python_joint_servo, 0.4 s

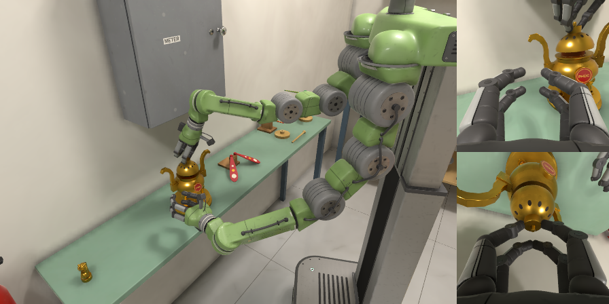R joints -29 39 37 33 20 -105 -25, 696 75 220, 42 -3 -91, 7 100 0, 23, tips 18 -19 145, 18 20 146, -18 4 140, -18 -6 141. L joints 25 -1 31 49 116 -70 -5, 660 227 134, 83 -56 0, -55 -81 -19, 24, tips 19 20 146, 18 -20 147, -18 -20 146, -18 20 147. Torso joints 720. Base. Camera 269 969 788, 23 -84 -50, -97 -24 -4
right.servo_j([-0.501, 0.683, 0.637, 0.570, 0.355, -1.839, -0.445])
right.gripper.move(0.023)
right.move_thumb(0.018, -0.019, 0.145)
right.move_index(0.018, 0.020, 0.146)
right.move_middle(-0.018, 0.004, 0.140)
right.move_ring(-0.018, -0.006, 0.141)
left.servo_j([0.429, -0.014, 0.538, 0.854, 2.025, -1.216, -0.086])
left.gripper.move(0.024)
left.move_thumb(0.019, 0.020, 0.146)
left.move_index(0.018, -0.020, 0.147)
left.move_middle(-0.018, -0.020, 0.146)
left.move_ring(-0.018, 0.020, 0.147)
torso.move(0.720)
base.move(0.000, 0.000, 0.000)

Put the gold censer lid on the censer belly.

right.servo_j([-0.502, 0.665, 0.629, 0.581, 0.337, -1.813, -0.453])
right.gripper.move(0.008)
right.move_thumb(0.018, 0.007, 0.132)
right.move_index(0.018, -0.018, 0.124)
right.move_middle(-0.018, -0.016, 0.128)
right.move_ring(-0.018, 0.015, 0.129)
left.move_middle(-0.018, -0.019, 0.146)
